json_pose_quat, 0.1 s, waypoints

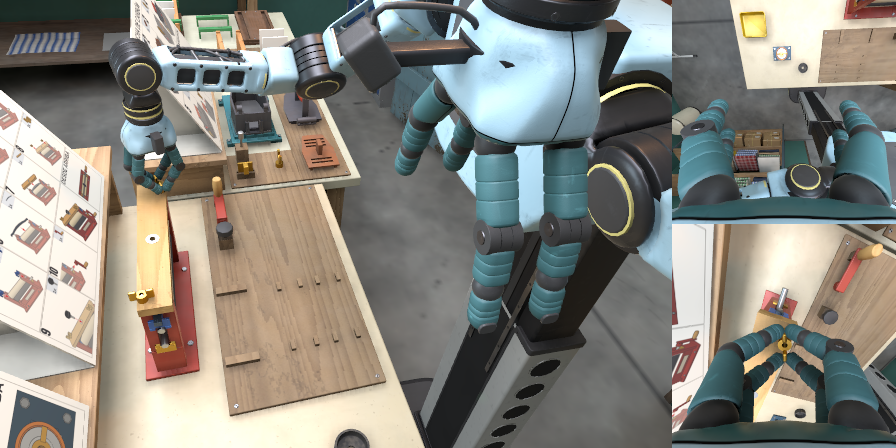R 530 -285 1020, 1 0 -100, -92 -39 -1, 0, tips 19 -7 130, 19 9 130, -19 9 131, -19 -7 131. L 271 279 1419, 0 0 -100, 0 -100 0, 112, tips 19 66 131, 19 -66 131, -19 -66 131, -19 66 131. Base. Camera 418 487 1636, -21 -69 -69, -97 22 7
{"right": {"position": [0.530, -0.285, 1.020], "rotation": [0.005, -0.835, 0.551, -0.005], "gripper": 0.000, "thumb": [0.019, -0.007, 0.130], "index": [0.019, 0.009, 0.130], "middle": [-0.019, 0.009, 0.131], "ring": [-0.019, -0.007, 0.131]}, "left": {"position": [0.271, 0.279, 1.419], "rotation": [0.001, -1.000, 0.000, 0.000], "gripper": 0.112, "thumb": [0.019, 0.066, 0.131], "index": [0.019, -0.066, 0.131], "middle": [-0.019, -0.066, 0.131], "ring": [-0.019, 0.066, 0.131]}, "base": [0.000, 0.000, 0.000]}

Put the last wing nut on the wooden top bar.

{"right": {"position": [0.530, -0.287, 1.020], "rotation": [-0.004, -0.739, 0.673, -0.005], "gripper": 0.001, "thumb": [0.019, 0.001, 0.126], "index": [0.019, -0.007, 0.122], "middle": [-0.019, -0.011, 0.121], "ring": [-0.019, 0.010, 0.122]}, "left": {"position": [0.273, 0.283, 1.418], "rotation": [0.000, -1.000, 0.000, 0.001]}}
